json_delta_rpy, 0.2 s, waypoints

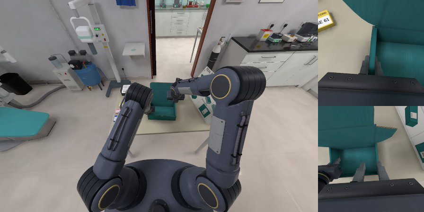R 567 -111 204, 40 -2 -92, -5 -100 0, 30. L 609 84 23, 53 -2 -85, -5 -100 0, 9. Base. Head 0 52. Camera 48 -1 791, 62 0 -78, 0 -100 0

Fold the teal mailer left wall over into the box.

{"right": {"position": {"x": 16.0, "y": 16.7, "z": 63.1}, "rotation": {"roll": 0.3, "pitch": 5.6, "yaw": 0.0}}, "left": {"position": {"x": -0.9, "y": -0.9, "z": -7.0}, "rotation": {"roll": -0.2, "pitch": -1.2, "yaw": 0.4}, "grip": 0.00}, "base": {"forward": 0.0, "left": 0.1, "turn_left": 0.0}, "head": {"pan": 0.1, "tilt": 0.0}}
